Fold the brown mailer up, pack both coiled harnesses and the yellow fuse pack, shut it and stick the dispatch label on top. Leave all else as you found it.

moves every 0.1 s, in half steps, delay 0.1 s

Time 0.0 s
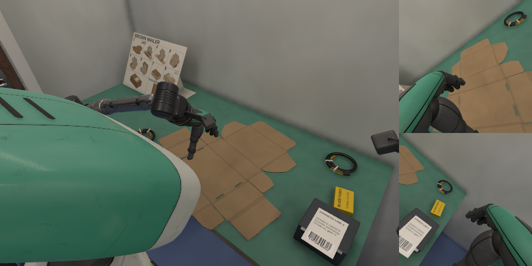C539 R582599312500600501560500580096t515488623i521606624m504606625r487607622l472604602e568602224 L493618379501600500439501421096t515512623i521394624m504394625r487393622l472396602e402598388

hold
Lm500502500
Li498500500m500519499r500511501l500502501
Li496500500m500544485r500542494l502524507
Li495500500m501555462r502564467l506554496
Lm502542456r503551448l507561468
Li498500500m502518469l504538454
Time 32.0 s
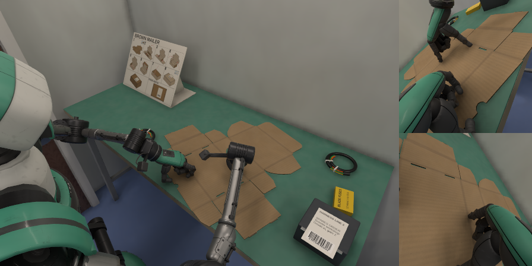C539 R516667395501600501505499600074t513487621i516607623m506544574r490540566l479539560e491634292 L471669389511599493402509481031t516485607i516423608m506457574r490460566l479461560e370643430

Rt505509503
Rt506509503 L513522512502500496500
Rt504510503i502497501 L511518509505500489500t495494498
Rt506510503 L511514507507500479500
Rt505510503i502498501 L511512507507500475500t495493498
Rt506510503i502498500 L509510507507500477500
Ri502499500 L509508507507498479500
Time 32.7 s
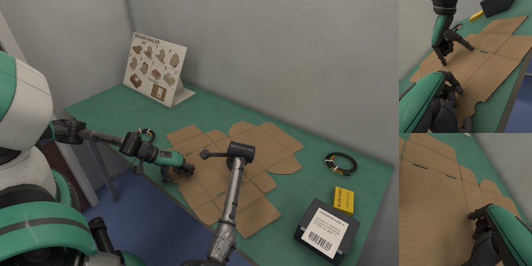C539 R516667395501600501505499600073t513488622i516607623m506544574r490540566l479539560e491634292 L472669389521598497404520482028t514483606i516423608m506457574r490460566l479461560e366643430

Rt507510503i502499500 L509506507507498479500t498497500
Rt506510503 L509504507506498481500t499497500
Ri502500500 L507502507506500483500t500497500
L505500507504500482500t500497499
L505500505504500482500t501497499
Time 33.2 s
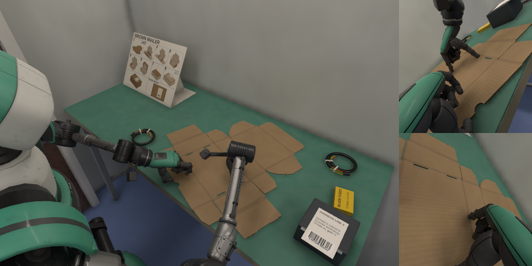C539 R516667395501600500505500600073t513488623i515607623m506544574r490540566l479539560e492634293 L472667389535594502408534482029t513483607i516423608m506457574r490460566l479461560e360645429

L506498503506500485500
Ri502501499 L504498502506500487500t501497499
hold
L506500503t502498499
Rt505511503i502502499
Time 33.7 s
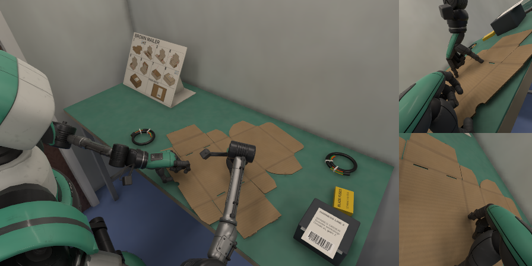C539 R516667395501600500505499600073t514487623i515607623m506544574r490540566l479539560e492634293 L472666389545589505412546484028t514483607i516423608m506457574r490460566l479461560e356645428

Ri502502499
Ri502502499
Rt506510503 L507496505500498498500t502499499
Rt506509502i502503499 L509492507502496498500
Rt505508502 L511486507502496498500e514500504
Rt505507501 L511482507502494498500e518500504
L515480510502492500500e520506498
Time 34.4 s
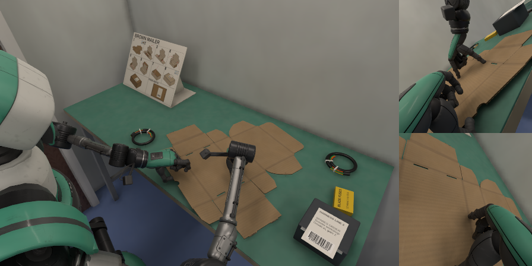C539 R516667395501600500505500600073t514487622i515607623m506544574r490540566l479539560e492634293 L472664390546589507413546483029t517484607i516423608m506457574r490460566l479461560e357645428

L519480510502490502500e527508493
Rt505505501 L521478513502488504500
L523478513500490504500
Rt505503501i502500500 L519486510500494502500
Rt506503500 Lt500497498
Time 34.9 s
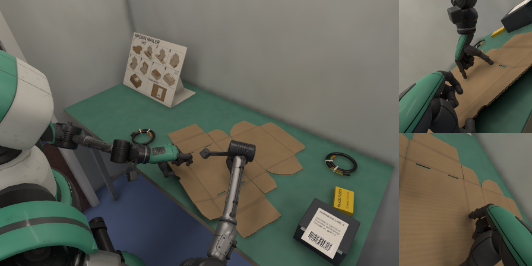C539 R516667395501600499505501600072t513489623i515609622m506544574r490540566l479539560e492633293 L474660392543590511413544477030t516485607i516423608m506457574r490460566l479461560e363646427

Ri502499500 L512500503500498500500
hold
hold
hold
hold
Rt506504501i503500500
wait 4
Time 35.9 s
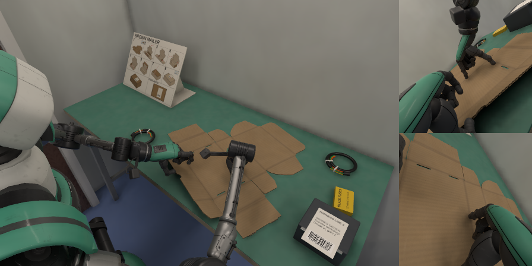C539 R516667395501600500505500600073t513488622i515608623m506544574r490540566l479539560e492634293 L475659392541590512413543475030t516484607i516423608m506457574r490460566l479461560e364646427

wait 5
Ri504500500
hold
L515494508
L523484511500502498500t501497499
L530480516500502502500
L536478520499498506500
L541482525497496512500t500497499
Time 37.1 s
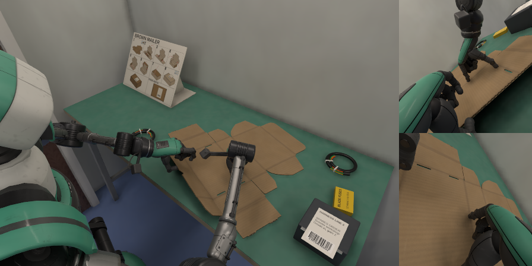C539 R516667395501600500505500600073t513488622i515608623m506544574r490540566l479539560e492634293 L477655394540591511412542476029t516484607i516423608m506457574r490460566l479461560e366645428

Ri503500500 L545488527496494518500
L545492529493494521500
L543496531493494521500t499500500
L538500533496494518500
Ri502500500 L536504534497494512500
